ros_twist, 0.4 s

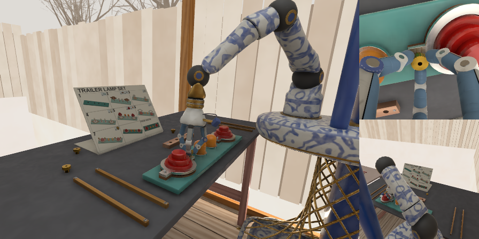R 358 457 61, 0 11 -99, 64 76 8, 18, tips 0 -16 146, 15 9 147, -14 11 146. Base. Camera 55 1001 319, 53 -82 -23, -83 -55 3

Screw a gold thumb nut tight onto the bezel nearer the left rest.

twist: {linear: {x: 0.000, y: -0.003, z: -0.001}, angular: {x: -0.02, y: 0.24, z: -2.22}}
gripper: {position: 0.003}
thumb: {thumb_x: 0.000, thumb_y: 0.000, thumb_z: 0.000}
index: {index_x: 0.000, index_y: 0.000, index_z: 0.000}
middle: {middle_x: 0.000, middle_y: 0.000, middle_z: 0.000}
cmd_vel: {linear: {x: 0.000, y: 0.000}, angular: {z: 0.000}}
